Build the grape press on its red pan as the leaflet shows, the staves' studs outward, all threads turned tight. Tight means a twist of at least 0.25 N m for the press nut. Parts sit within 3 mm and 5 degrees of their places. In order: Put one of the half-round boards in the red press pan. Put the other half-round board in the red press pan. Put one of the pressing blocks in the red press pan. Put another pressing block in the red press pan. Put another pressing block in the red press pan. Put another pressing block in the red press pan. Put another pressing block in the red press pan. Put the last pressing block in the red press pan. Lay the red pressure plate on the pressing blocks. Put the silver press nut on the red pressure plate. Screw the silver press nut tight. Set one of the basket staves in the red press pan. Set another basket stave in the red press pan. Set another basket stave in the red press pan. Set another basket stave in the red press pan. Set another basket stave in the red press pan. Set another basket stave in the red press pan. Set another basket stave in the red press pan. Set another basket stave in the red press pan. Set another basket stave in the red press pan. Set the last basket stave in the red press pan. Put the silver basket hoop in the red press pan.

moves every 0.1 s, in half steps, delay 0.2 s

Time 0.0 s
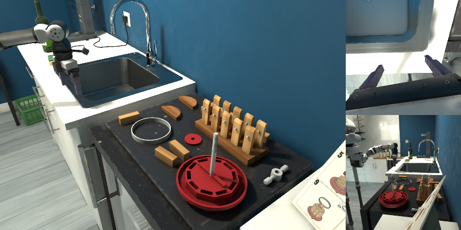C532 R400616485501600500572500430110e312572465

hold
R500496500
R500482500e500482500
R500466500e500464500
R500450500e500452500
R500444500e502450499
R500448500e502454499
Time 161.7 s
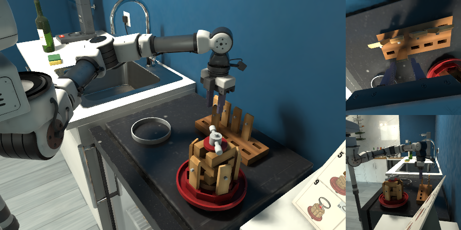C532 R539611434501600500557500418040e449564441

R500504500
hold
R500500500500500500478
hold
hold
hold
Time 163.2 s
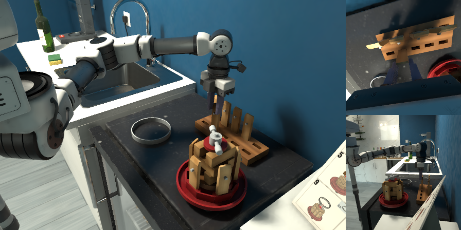C532 R539611434501600500557500418029e448564441

R451470441500520500500
R436480423500524500500
R431488415498528501500e447470500
R427492410498528501500e448466498
R427492410499530503500e457478499
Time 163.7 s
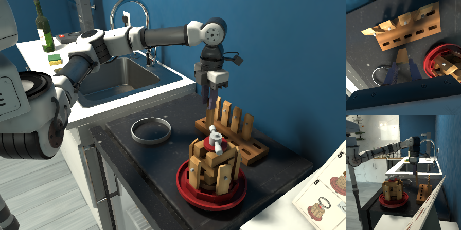C532 R530601424501600501547500412029e442560442

R432490406498530501500e470494500
R437490404498530501500e482492498
R446490398498530501500
R454490396501530502500
R468492399500528500500
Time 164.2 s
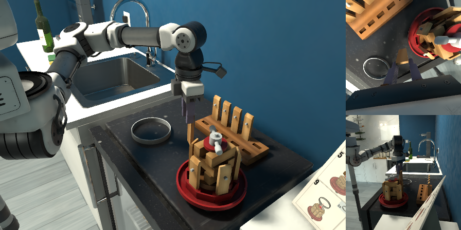C532 R513599400501600500523500403029e432554441

R482496409498524501500
R493508433498518501500
R500518458498512501500
R516522479
R533520492
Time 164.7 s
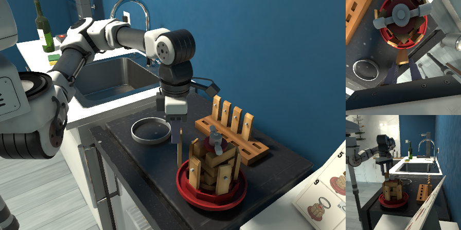C532 R505598377501600501500501400029e440551440

R537512497
R527506499
R515502501
hold
hold
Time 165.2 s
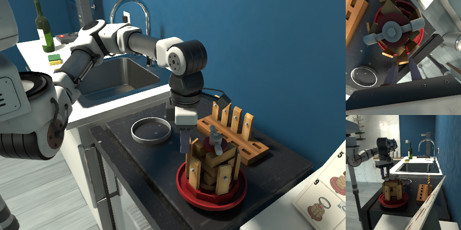C532 R511602374501600500498500400029e448552439

hold
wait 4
R497504499
R497508499
R500510500
R500510500
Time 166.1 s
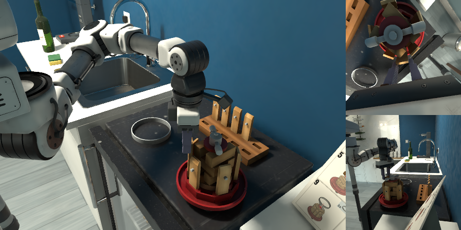C532 R512602374501600500498500400029e448553439

R500512500
R500512500
R500510500
R500510500
R500510500
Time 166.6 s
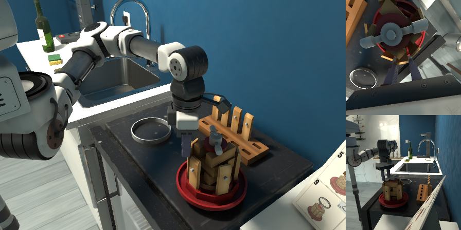C532 R512605374501600500498500400029e448554440

R500512500
R500512500
R500510500
R500508500
R500506500500500500510
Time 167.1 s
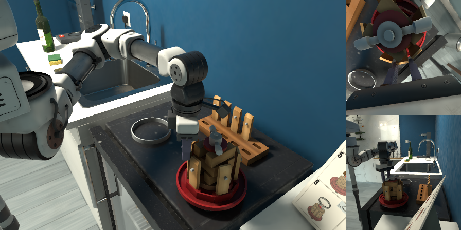C532 R512608374501600500498500400029e448555440

R500502500500500500505
R500500500
hold
hold
hold
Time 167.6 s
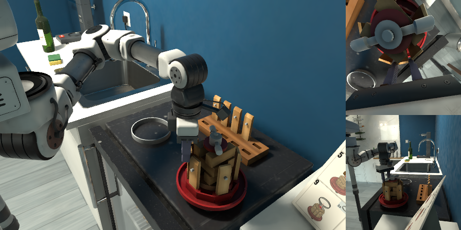C532 R512609374501600500498500400037e448556440

hold
hold
hold
hold
hold
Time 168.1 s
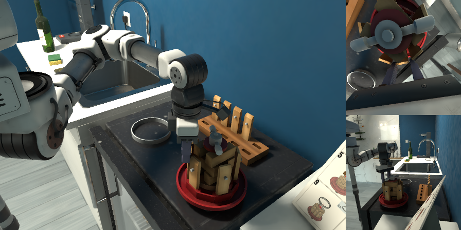C532 R512609374501600500498500400034e448556440

R494486500
R490470502
R490446502
R498430505500498500505
R514418516500494500500
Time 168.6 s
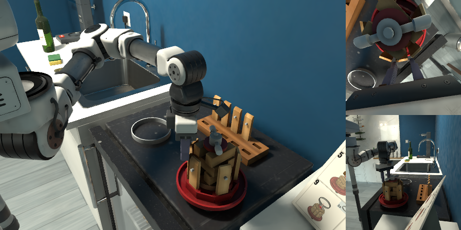C532 R511606374501600500498500400034e447555440

R535420532501488502500
R559444551501480502500e510466488
R575474566500474500500
R584502574500472500500
R587518577500470500500
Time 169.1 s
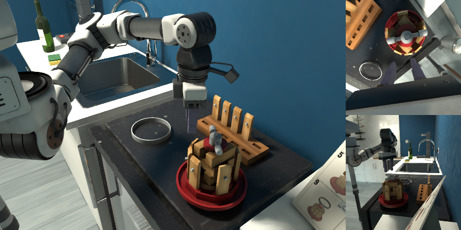C532 R517588380500600500506500400039e448546437

R587526577502470499500
R587526577502470499500
R589524576501472497500
R589526576501470497500
R587526575502470499500
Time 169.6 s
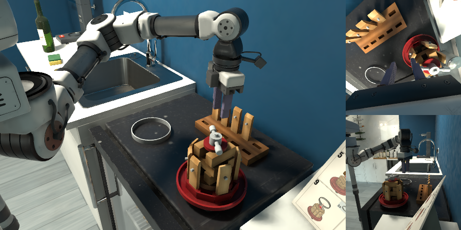C532 R538591399500600500532500405039e456548436

R584528572502472499500
R571534560502478499500
R552540545501484497500
R528536524501490497500
R510528509
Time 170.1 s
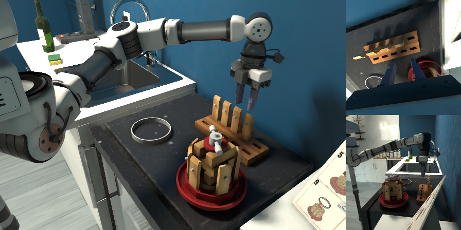C532 R559597417500600499553499415039e470552431

R503516501
hold
hold
hold
hold
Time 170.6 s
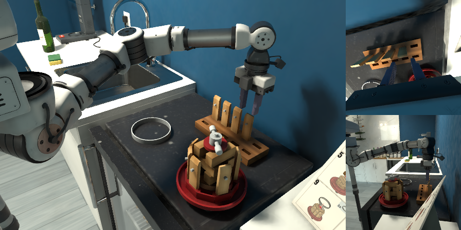C532 R563603420501600500557499418039e473555431

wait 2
R500512500
R500524500
R498538501
R500544500
R500538500
R500526500
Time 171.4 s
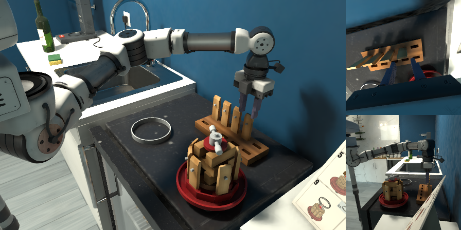C532 R563606420501600500557499418039e473557431

R500512500
hold
hold
R500498500501500502479
hold
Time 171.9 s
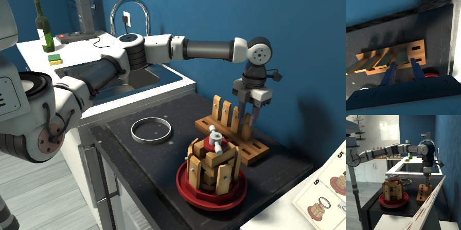C532 R563613420501600500557499418039e472560432

R500500500500500500500
hold
hold
hold
hold
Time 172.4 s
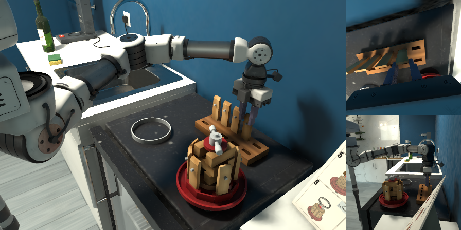C532 R563613420501600500557500418029e472560432

hold
R500486500
R502470499500498500500
R501454496500490500500
R500450487500480500500
R497456463500460500500
R498468435500440500500
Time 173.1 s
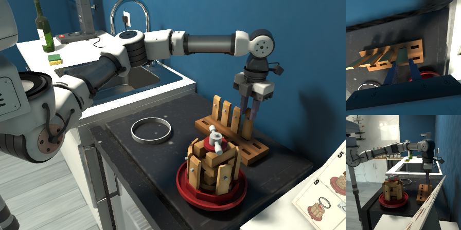C532 R563607420501600500561500420029e473558431

R496482408500426500500
R497488393498418501500
R496490384498414501500
R492488384498412501500e523458470
R486488386500412500500e519460472
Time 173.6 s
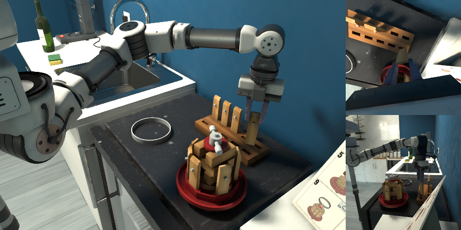C532 R562600399501600500594499467029e475551428

R481488390500412500500e523482477
R475490396500414500500e521494482
R467492403498418501500e518498485
R462492418500428500500e512502491
R461494433500438500500e506496494
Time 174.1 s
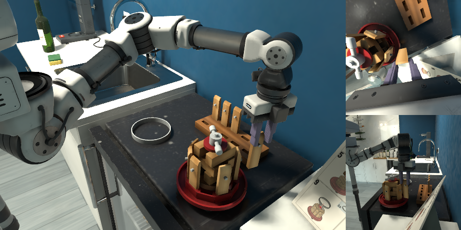C532 R557598371501600500591499541029e481544422

R471506455500450500500e501494497
R480518475498462501500e501510504
R478524499498476501500e494532519
R473520518500486500500e481530528
R472510523
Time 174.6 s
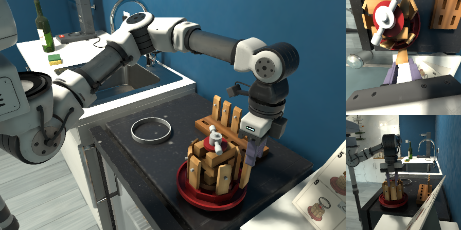C532 R550599358501600499564500577029e483544420

R476506517
R488502509
hold
hold
hold
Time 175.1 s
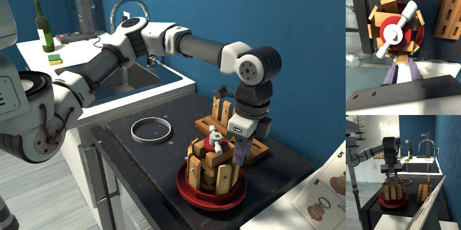C532 R544601363501600500560500580029e478548425

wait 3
R500502500
R500506500
R500510500
R500510500
R500510500
R500512500
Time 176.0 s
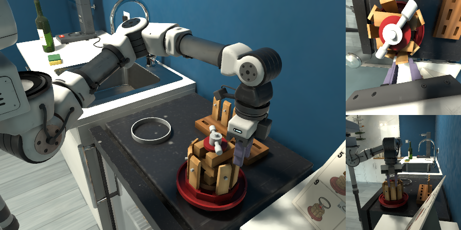C532 R544602363501600500560500580029e478548425

R500512500
R500512500
R500510500
R500510500
R500510500
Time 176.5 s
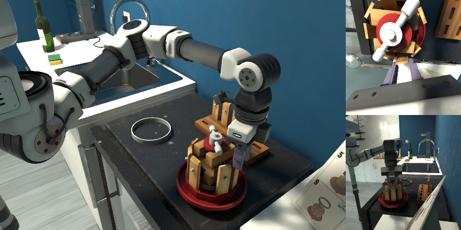C532 R544605363501600500560500580029e478549426

R500512500
R500512500
R500510500
R500506500498500501510
R500502500498500501505
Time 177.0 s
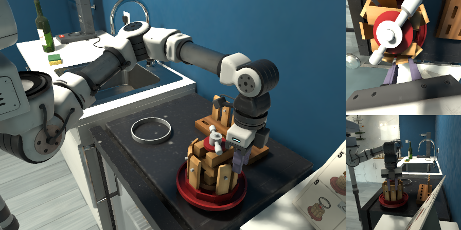C532 R544608363501600500561500580029e479551426

hold
hold
hold
hold
hold
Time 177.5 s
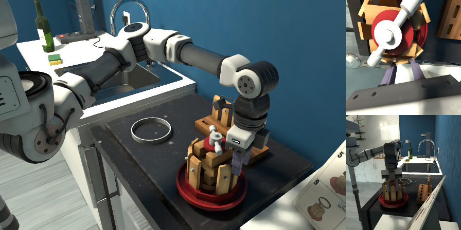C532 R544609363501600499560501580038e478551426

hold
hold
hold
hold
R503488497
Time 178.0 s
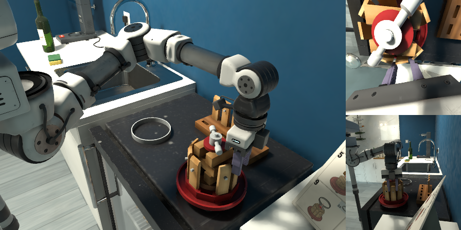C532 R544609363501600499560501580034e478551426

R507472495500502500500
R509452497500512500500
R509440501500524500505
R508438523500542500500
R508448546500558500500
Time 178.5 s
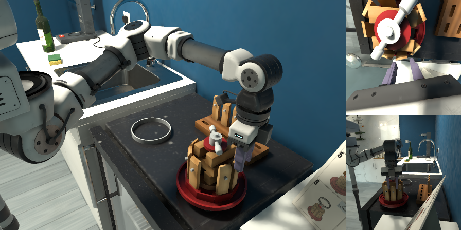C532 R545605362501600499561501579034e479549425

R512472581500570500500
R514492603500578500500
R516506620500582500500
R517510624502584499500
R517512624502584499500e464506519
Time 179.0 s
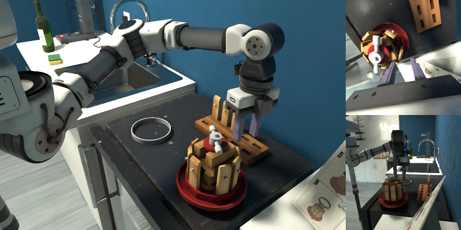C532 R548593376500600499593500537039e475551428

R517512624500584500500e469502515
R517508624502582499500e477510513
R516510620502582499500e487522511
R514512610502574499500e494518506
R513512593500566500500
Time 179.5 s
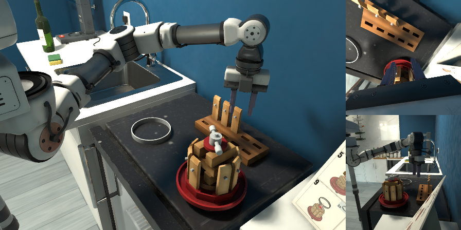C532 R553596408500600499594499465039e467555434

R510520569500556500500
R508526546502546499500
R504528524502528499500
R501522508502514499500
R500514500
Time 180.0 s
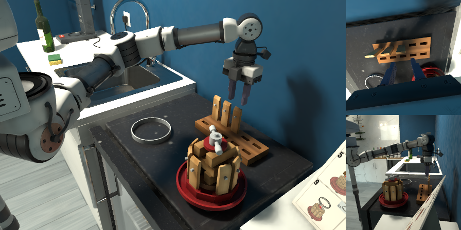C532 R556599429500600499565499424039e467560435

R499504498500502500500
R500500500
hold
hold
hold
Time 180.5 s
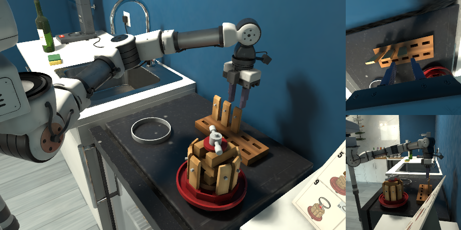C532 R556603431500600500557500418039e466561435

hold
R502510499
R502524499
R499538498
R500544500
R500538500
R500526500
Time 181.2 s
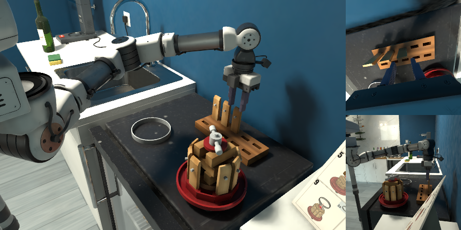C532 R556607431500600500557500418039e466563436

R500512500
hold
R500500500499500498500
R500500500499500498479
hold
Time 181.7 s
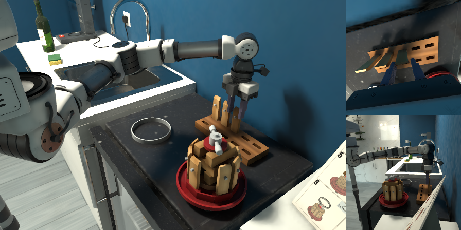C532 R556613431500600500557500418039e466566436

hold
hold
hold
hold
hold
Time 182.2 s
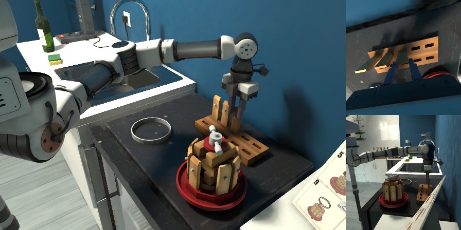C532 R556613431501600500557499418029e465566436

hold
R500486500
R499470498
R500452494
R501444485501496502500
R505450456500492500500
R508462423500488500500
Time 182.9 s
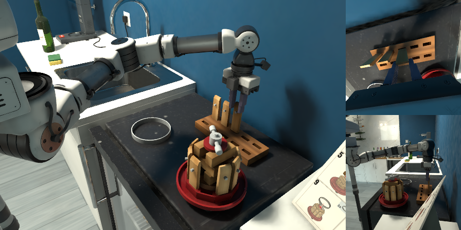C532 R556608430501600500557499418029e466564436

R510472399500484500500
R511476390500482500500
R510478388500482500500
R510478386500482500500
R508478387498482501500
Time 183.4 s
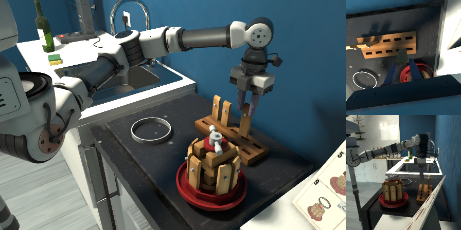C532 R558598411501600500566499425029e471558432

R506478387498482501500
R498478388500482500500
R489478387500480500500
R475476390500480500500
R464478394498480501500
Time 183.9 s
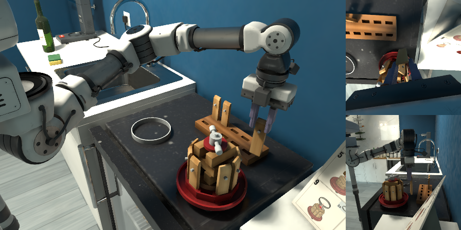C532 R559593382501600500577500436029e481552425

R451476401497482499500
R439478407498482501500
R421476424500480500500
R409476444500478500500
R405480473500480500500
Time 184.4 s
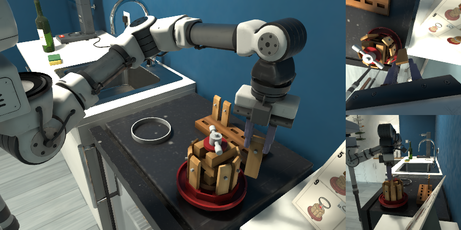C532 R549587355501600500587499450029e485546419

R408492497499482503500
R424520513499486503500
R442550515499490503500
R465572510
R486578507500498500500
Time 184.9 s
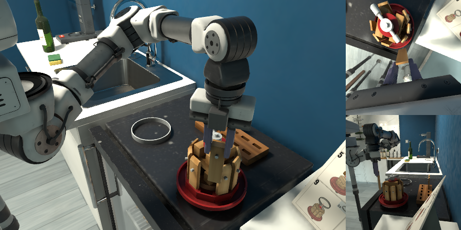C532 R526585349501600500594499465029e476541423

R502562518
R510538533
R510518535
R508508527
R505502513
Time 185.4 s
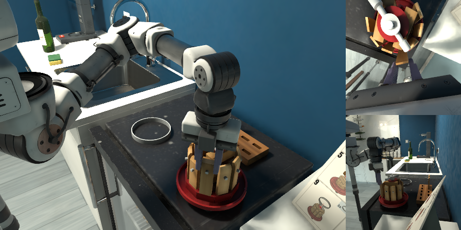C532 R523601354501600500594499467029e472548429

hold
hold
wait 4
R500502500
R500506500
R500508500
